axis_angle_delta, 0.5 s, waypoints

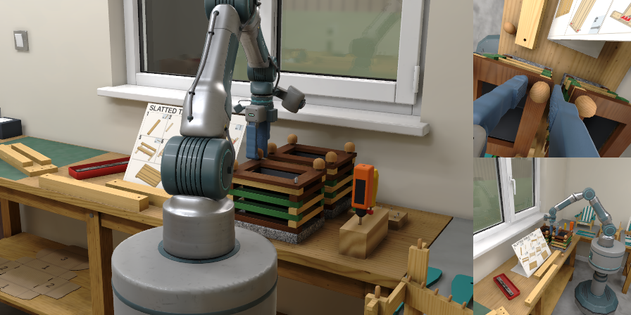R 602 -21 183, -1 0 -100, 95 -31 -1, 43. Base. Camera -1107 -351 647, 94 22 -27, 23 -97 0

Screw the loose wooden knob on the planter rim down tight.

position: -0.7 2.1 0.0; rotation: 0.01 0.00 1.00 70.2
base: 0.0 0.1 0.0
